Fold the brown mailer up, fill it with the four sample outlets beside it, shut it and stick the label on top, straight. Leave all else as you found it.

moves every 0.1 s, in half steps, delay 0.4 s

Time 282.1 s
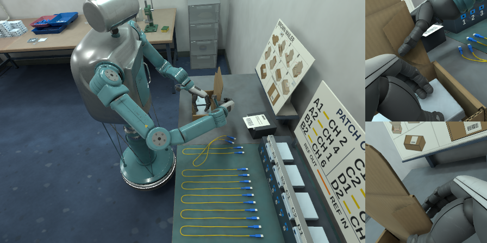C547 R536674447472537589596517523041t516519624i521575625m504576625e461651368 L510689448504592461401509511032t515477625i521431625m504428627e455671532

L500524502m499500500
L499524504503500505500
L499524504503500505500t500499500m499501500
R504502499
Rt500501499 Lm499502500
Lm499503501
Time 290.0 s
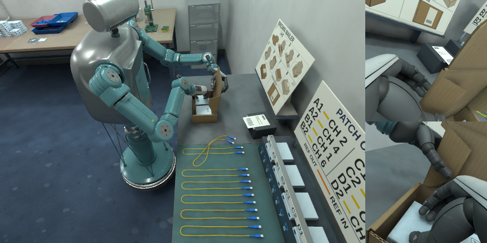C547 R511689476505592538599492507029t515525624i521569625m504568625e460663387 L534675476468537413405482527041t516481624i521425625m504424626e460663551

L499500563
R499512492m499509503 L498490555502500498500e490484535
R498492475 L496458532512496488500
R498478453 L492426511522492480500t500501500
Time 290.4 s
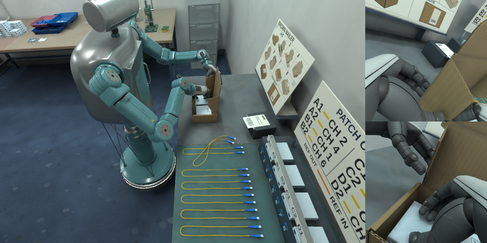C547 R511689476505592538599492507030t515524624i521569625m504569625e460663387 L528675487468537413405482527039t515478624i521425625m504424626e452664560

R500478431t501501500m500502501 L488412500527488476500
R500490419t501503500m501494498e479478425 L488412498525488476500
R501506427m501493498e476480431 L491416496525490476500
R502516445m501494498e477486449 L491420492525490476500
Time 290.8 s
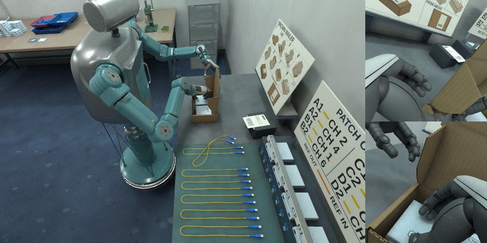C547 R511688472504593537599493507036t514521625i521569625m503576628e460662383 L527670499472544415404486524041t515481624i521425625m504424626e450659570

R504524466m500497499 L496430479525490476500
R503524482 L501440464525488476500
L506454446525488476500
R501512496 L510464433525488474500
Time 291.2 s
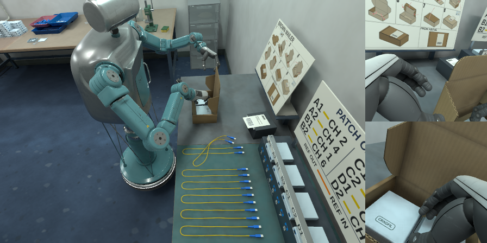C547 R511687457504593538600493507032t515524625i521569625m504571626e455658370 L526652498489563423401500514042t515482624i521425625m504424626e451651576

L514470421525488474500
L515472417525488474500
L515474415525488476500
Rt499501500 L513478427520488477500
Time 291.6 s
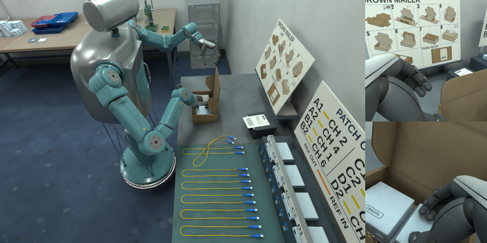C547 R511689454504592538599493507030t516524625i521569625m504569625e453658368 L527641490508577436402516507042t515482624i521425625m504424626e462648569

L507488459
Rm499501501 L502496486503498494500
Rt498501499
hold
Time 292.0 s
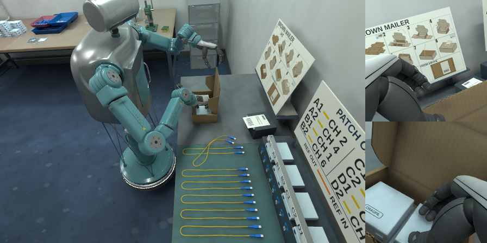C547 R511689454504592538599493508030t516524625i521569625m504569625e453658368 L530635475526583450405531503042t515482624i521425625m504424626e473647556

Rm500502502
Rt498501500 Lt500499500i500501500m500502499
L500518502t500494500i500506500m500507499
Rm499503502 L500540502t500488500i500512500m500512500
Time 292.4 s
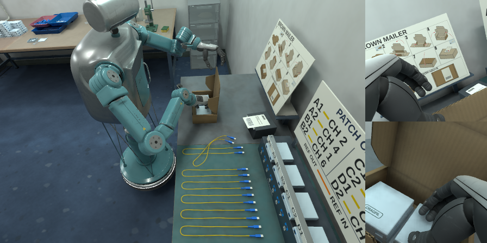C547 R511689454504592538599493507030t516524624i521569625m504568625e453658368 L531634470533583456407537502042t515482624i521425625m504424626e476646550

L500552500t500489500i500512500m500511500
Rt499499501m499504502 L500554500t500499500i500501500m499500500
L500538500t501491498i500506499m500503499
Rt500499500 L502516500t500499500i500503500m500503500
Rt500498500 L502504500t500497500
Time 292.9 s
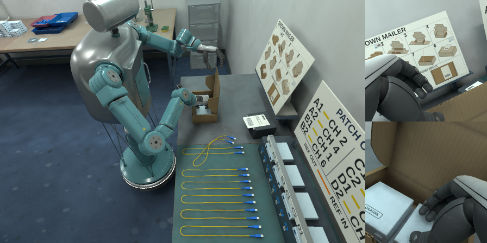C547 R511689454504592538599492507028t514525624i521569625m504568625e453658368 L530639470533583455407537502026t515474624i521432625m504433625e473650551

Rm499504502 Lm500500501
Rm499505502 Lt500502500m500501500
Rt500498500 Lt500497500i500505500m500505500
Rt501498500
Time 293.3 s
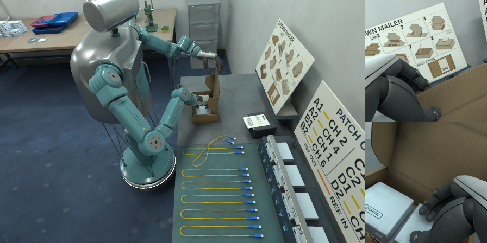C547 R511689454504592538599492507028t514526624i521569625m504568625e453658368 L530645470533583455407537502016t515468624i521438625m504437625e470653552

Li500505500m500505500
Rm499506502 Lt500496501i500506500m500505500
Lt500497500i500506500m500505500
Lt500496500i500506500m500505500
Lt500495500m500504500
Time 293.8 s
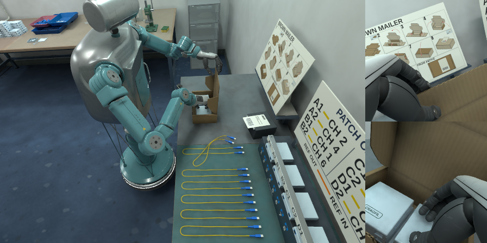C547 R511689454504592538599492507029t515525624i521569625m504568625e453658368 L530645470533583455407537502011t515468624i521441626m504441625e470653552

Lt500497499i500504498m500501499
Lt501486495i499511495m500503498
Lt503475489i498518492m500506496
Rt500500501m499506502 Lt503471486i498520490m500508495
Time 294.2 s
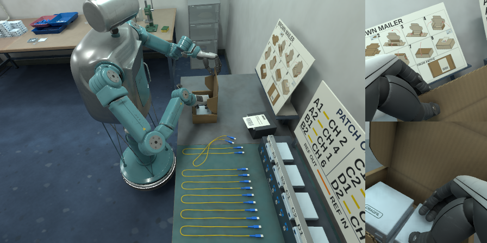C547 R511689454505592538599492507030t515524624i521569625m504569625e453658368 L530645470533583455407537502002t516464624i521447626m504447626e470653552

Lt503473487
Lt502472487i496520490m501508496
hold
Rt499499500m500505502
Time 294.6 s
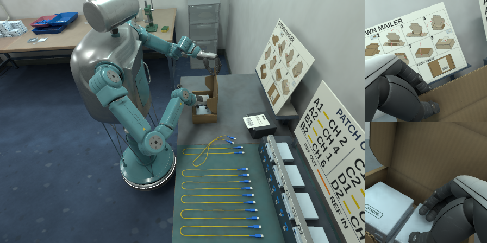C547 R511689454504592538599492507030t515524624i521569625m504569625e453658368 L530645470533583456407537502000t516462624i522448626m504449624e470653552

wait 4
Rt498499499m500504502 L504498499
hold
hold
Rm499504503 L500498500500500500500
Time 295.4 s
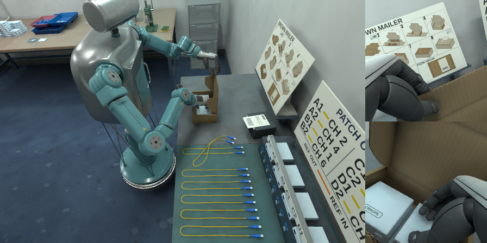C547 R511689454504592538599492507030t516524625i521569625m504570625e453658368 L530645470533583455407537502000t516461624i521449625m504450624e470653552

Rt499499500
Rt500503500i500498500m500500501 L498500500501500496500
Rt501501500i500501500 L492502501499500482500
Ri500501500 L484502501499500469500
Ri500501500m499501500 L480504500500500465500e464526522
Rt500499501 L480506500501500464500
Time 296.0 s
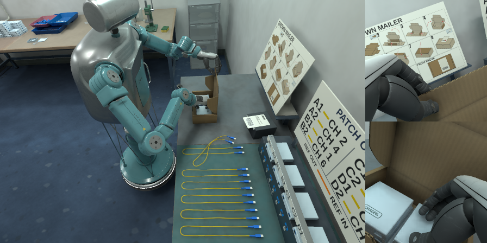C547 R511689454505592538599492507031t514523624i521569625m504570625e453658368 L531645470532584456407537502000t515462624i521449625m504450624e471652552

L480506500499500463500
Rm499501501 L482506501499500463500
L484508499499500463500
L484510499501500464500
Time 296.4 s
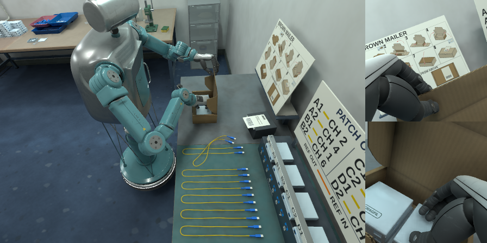C547 R511689454505592538599492507029t515525624i521570625m505569625e453658368 L528646470547576456415553502000t516462624i521449626m504450624e465657555

Rt500497500 L484512501501500464500e448528507
L482516501499500463500e444528504
L480524500499500461500e436532496
Rm500501502 L480536500499498461500e433534490
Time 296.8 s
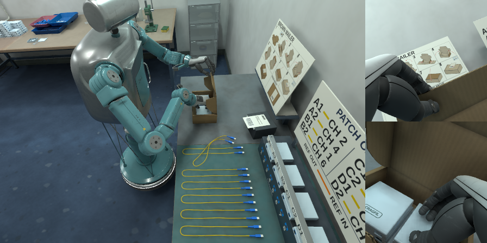C547 R511689454504592538599492507029t515526624i521569625m504569625e453658368 L524646471567559455434575501000t516462624i521448626m504451624e452665557

L486552501501498464500e437528487
Rt500498501 L490560500501500470500t502474488i498522489m501509495e455520488
L496548499e479510494
Rt500501500 Lt502476488m501513493e494504497
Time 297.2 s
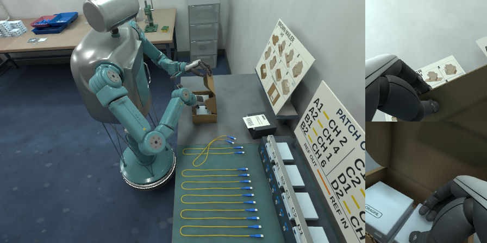C547 R511689454504592538599492507029t515525624i521569625m504569625e453658368 L521648471579541454454589501000t516461624i521448626m504450624e443670558

L506516499500500502500t503474488i498520490
hold
hold
Li498519491m504515492
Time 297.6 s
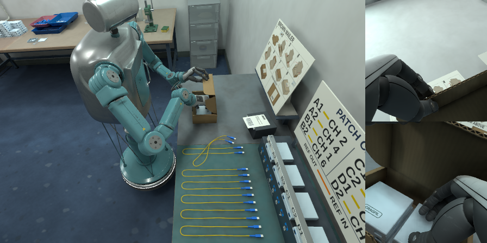C547 R511689454505592538599492507031t515523625i521569625m504569626e453658368 L517655471586523454475597501000t515461624i521449625m503447625e434674556

Lt503482493i498512495m504510495
Lt500496499i500503499m500502499
Rt499500500 Lt499501500i501500500m494499500
L506510501t500502500i501499500m497498500
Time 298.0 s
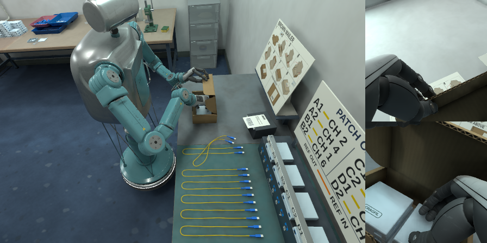C547 R511689454505592538599492507030t515524624i521569625m504569625e453658368 L517655470586522454476597500000t514461624i521450625m501446625e434674556

Li500499499m499499499
Lt500503500i500499499m499499499
Rm499502501 Lt500507500i500493499m499494499
Lt501512500i500485500m500490499
